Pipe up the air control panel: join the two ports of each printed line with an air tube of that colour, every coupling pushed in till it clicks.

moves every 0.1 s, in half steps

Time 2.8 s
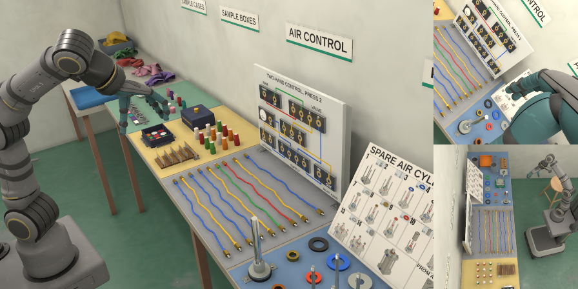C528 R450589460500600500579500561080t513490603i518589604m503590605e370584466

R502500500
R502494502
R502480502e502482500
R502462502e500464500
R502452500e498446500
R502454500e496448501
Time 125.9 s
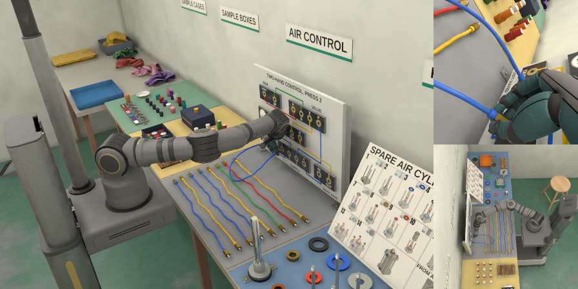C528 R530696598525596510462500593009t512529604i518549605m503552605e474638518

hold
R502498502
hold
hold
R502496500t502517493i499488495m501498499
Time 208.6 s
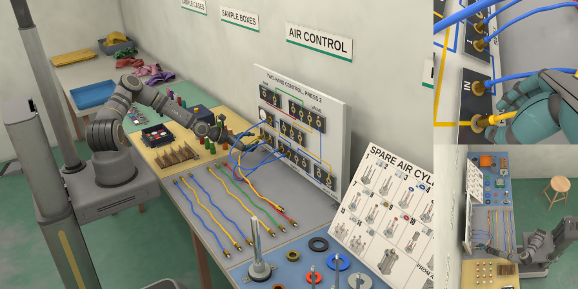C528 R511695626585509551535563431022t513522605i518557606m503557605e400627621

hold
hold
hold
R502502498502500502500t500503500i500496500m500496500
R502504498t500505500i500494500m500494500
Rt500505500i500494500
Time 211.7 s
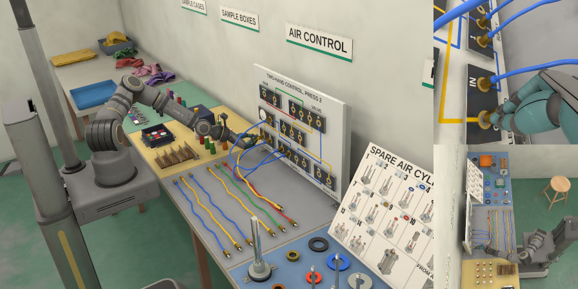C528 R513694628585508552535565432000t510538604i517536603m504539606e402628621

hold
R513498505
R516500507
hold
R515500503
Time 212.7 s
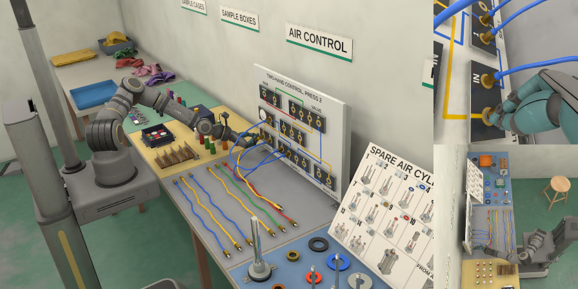C528 R515694629585508551535565432000t511539604i518535603m503539606e401629622

R505500497m501494497
R504500497
R504500499i499496498
hold
R509500502t503510496
R511500502
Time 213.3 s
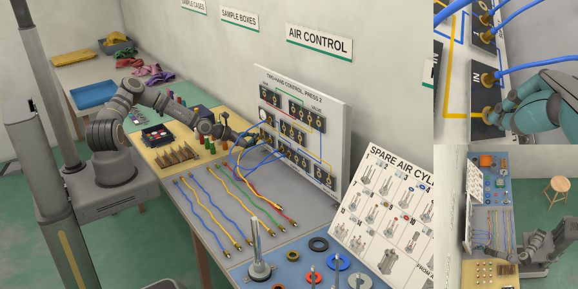C528 R515694630585508551535565432000t511539603i519535603m503539606e401630622

R511500502
hold
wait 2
R510498498
R512498499
R515498501
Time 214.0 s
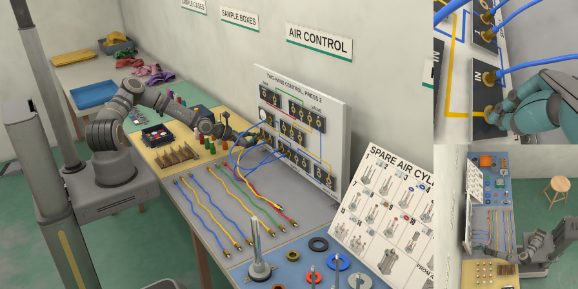C528 R516694630585508551535565432000t511539603i519534602m503539606e402630622

R515498501i498497499
hold
hold
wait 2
R505500497t503508497i498497498m501495497
R503500495t503506498i498498499m501496498
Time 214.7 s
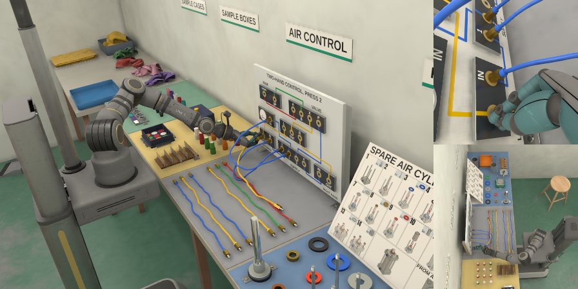C528 R516694630585508551535565432000t511539603i519535603m503539606e402631622

R501500494t503505498
R498500492t503504498i499498499m501497498
R496502493t503504499i500499499
R494502491t503504499
R492500491
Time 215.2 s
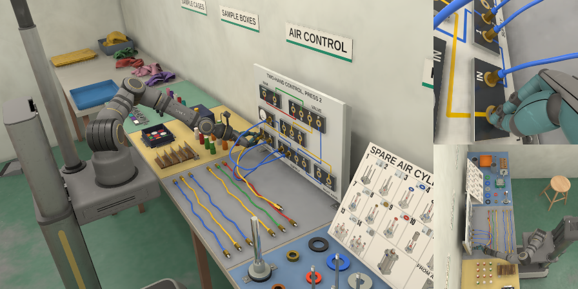C528 R516694630585508552535565432000t510538604i518536603m504540606e402630622

R490500490
R488500490t503503499
R488500490
Rm500497499
Ri499500500
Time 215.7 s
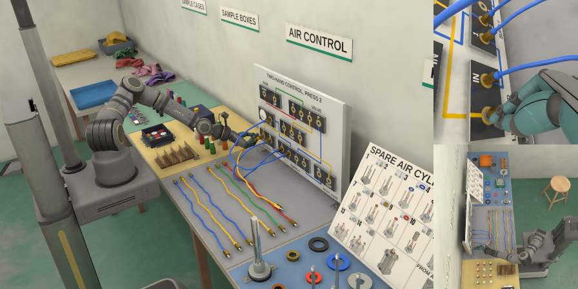C528 R514694629585508552535565432000t510538603i518536603m503540606e401629622

hold
R499500494
Ri500499500
hold
R499500494
R496500493
R492500489
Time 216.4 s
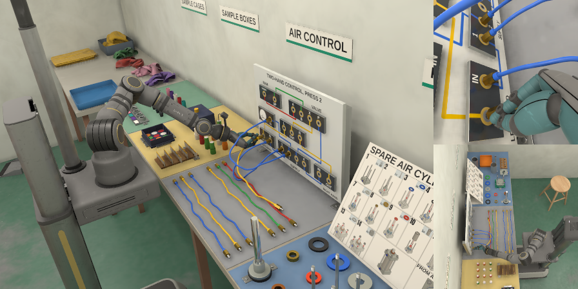C528 R514694629585508552535565432000t510538603i517536603m503540606e401628622

R489500488
R489500488
R490502490
R488502490t503502500
R488502490
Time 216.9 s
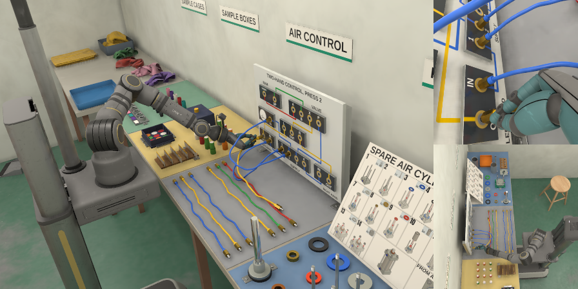C528 R512694627585508551535565432000t510539603i517536603m503540606e400627621

R488502492
hold
hold
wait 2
R501498496t503501500i500501500m501498498
Rt503495501i500506502m500504499
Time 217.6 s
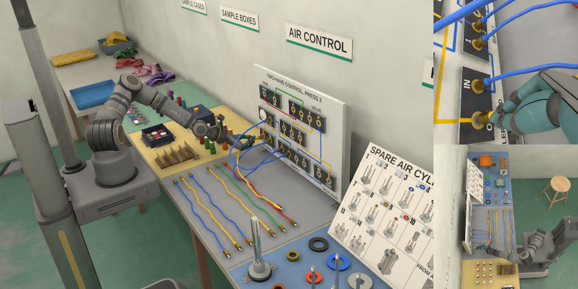C528 R510694627585508551535565432000t510539604i518537604m503540607e400626621

Rt502489501i501513502m500512501
Rt502486501i500516502m500512499
Rt503485501i500514501m500511499
R502500498t502492501i500511501m501507498
R503502495i500510501
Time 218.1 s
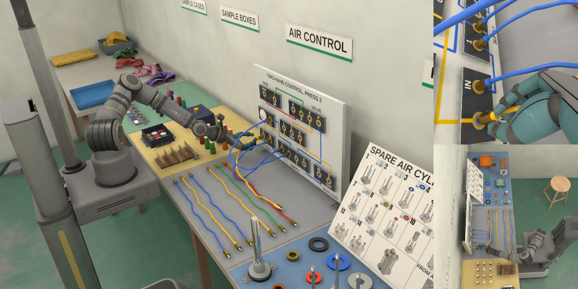C528 R510694626585508551535565432013t513526604i518549604m503553605e400626621

R503504493i500508501
Ri500507501
R502506491
Ri500502501
Ri500497500
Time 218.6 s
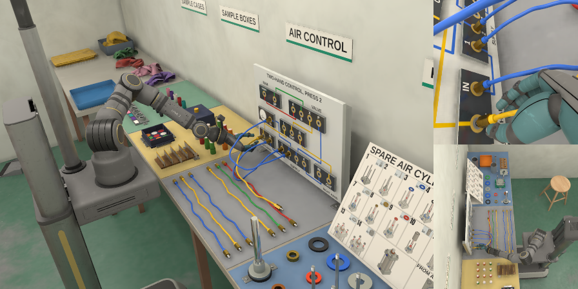C528 R511695625586508551535565432019t513525605i518558606m504556605e401626621

Ri500496500m500499501
hold
Ri500498500m499498501
Rm499498500
hold
hold
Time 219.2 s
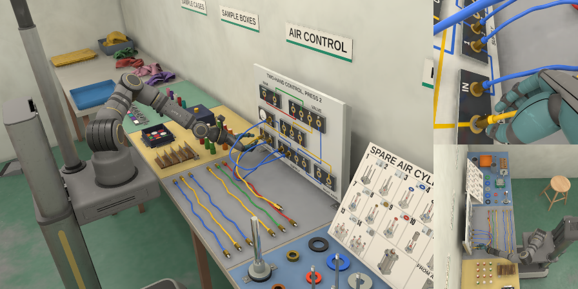C528 R511695625585508551535565432016t513525605i518553606m503554605e401626621

hold
R502500498
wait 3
Rt500504500i500496500m500497500
Rt500506500i500494500m500494500
Rt500506500i500494500
Rt500506500i500494500m500494500
Rt500506500i500493500m500494500
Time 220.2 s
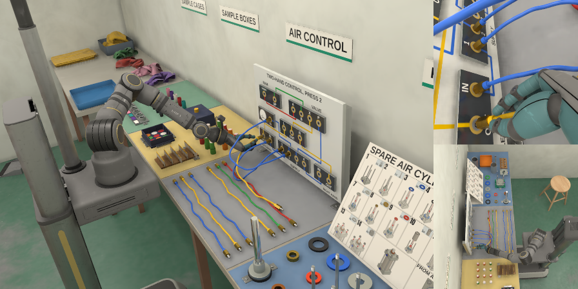C528 R511695625586508551535565432004t513531605i518548606m503548606e401626621

Rt500506500i500493499m500494500
Rt500506499i500492498m500494499
Rt500508499m501493499
Rt501508497i499495498m501496498
R504500499t502516494i498491496m501494496
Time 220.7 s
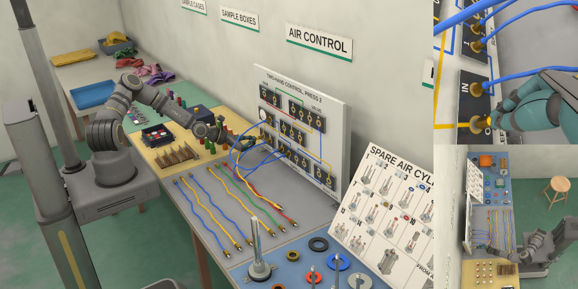C528 R510695625585508551535565432000t512535606i518540605m503544607e401625621

Rt503526489i497486493m501489494
R506500499t503527489i498486493m501488495
R506500501
R511500502
R515498503
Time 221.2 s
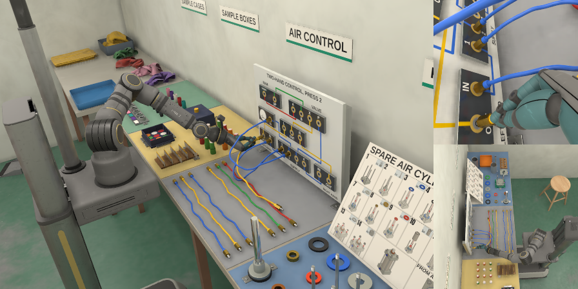C528 R511695626585508551535565432000t509540604i517537604m503543607e401626621

R517498503m501489494
R519498504
R519498504
R521498504
hold
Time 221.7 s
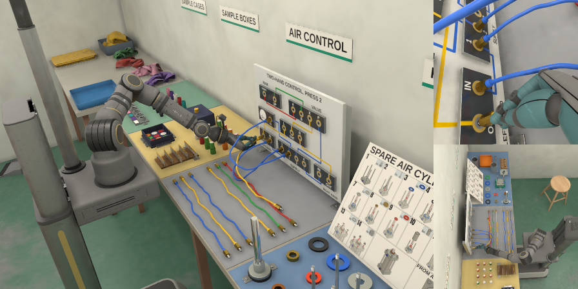C528 R512695626585509551534565432000t509543603i517536603m501543607e402626621

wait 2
R515498505
hold
R514500507
R514500507e495518505
Re497516505
hold
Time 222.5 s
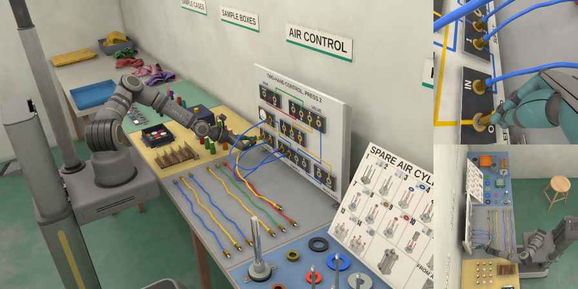C528 R512695626585509551534565432000t509543603i517536603m501543607e401628622

R515498505
hold
hold
hold
hold
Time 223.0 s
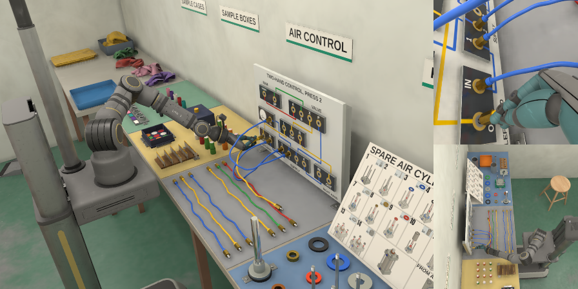C528 R512695627585509551534565432000t509543603i517536603m501543607e401628622

hold
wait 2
R511498502t506517493i499491496m503491495
R504496499t505513495i499493497m503492496
R500496498t505510496i499494497
R497496495t505507498i500496498m502493497
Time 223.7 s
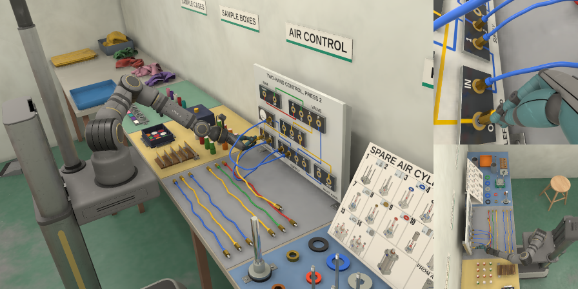C528 R512695627585508551534565432000t509542604i517537604m503543607e400627622

R495496495t504504499i500498499m501494497
R494498493
Rt504503499m501494497
R497500495
hold
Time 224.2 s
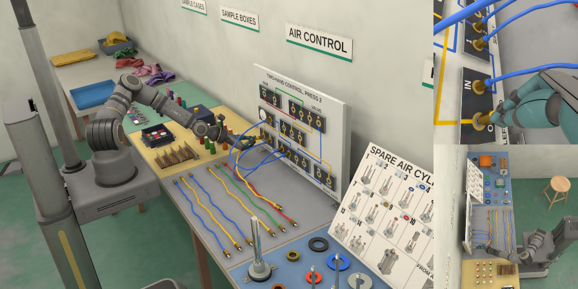C528 R511694626585508551535565432000t510541604i518537604m503543607e400626621

hold
hold
Rt503505499
Rt503504499i500499499
Rt503498500i500504501m500500498
Rt503489501i501512502m500508499
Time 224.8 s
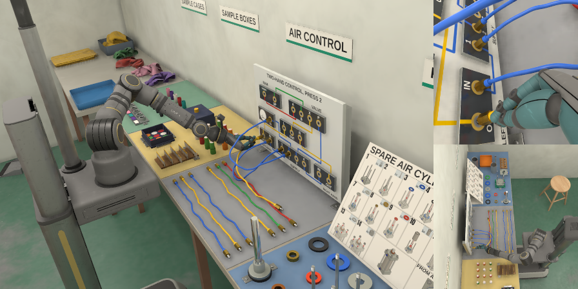C528 R510694626585508551535565432000t510541604i518538603m503544607e400626621

Rt503485501i500515502m500512500
Rt503482501i500517502m500509499
Rt504486501i500517502m501506498
Rt501495500i500515502
Ri500514502
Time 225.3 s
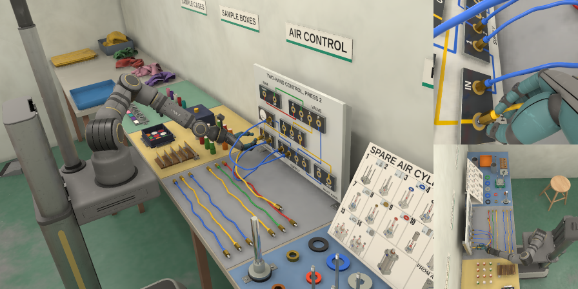C528 R510694626585508551535565432016t513525604i518551604m504556605e400626621

hold
Ri500511502m500498499
Rm500496499
Ri500507502m500495499
R502502498i500503501m500496499
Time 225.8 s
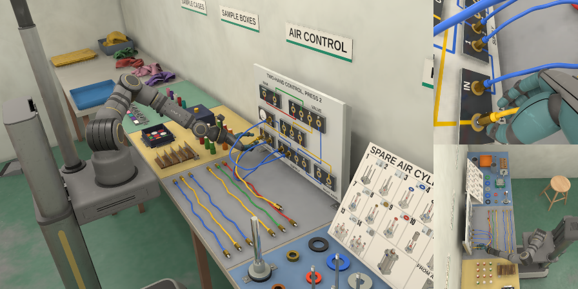C528 R510694626585508551535565432020t513525604i518562606m504554605e400626621

R503500495i500494500m500497500
R503502495i500492499
Ri500493499
R503502495i500496499
hold
